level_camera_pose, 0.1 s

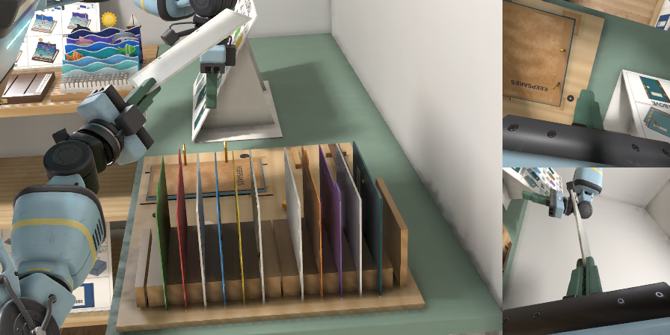R -180 380 1258, 47 -32 82, -48 -87 -7, 2. L -106 509 1574, -9 100 -1, -6 0 100, 0. Base. Camera 628, -2 38 92, 100 5 0
R455595564547468582452413493002 L473627644491600499494500600000 B500500500

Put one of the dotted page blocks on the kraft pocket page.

R454605572557476579464407498000
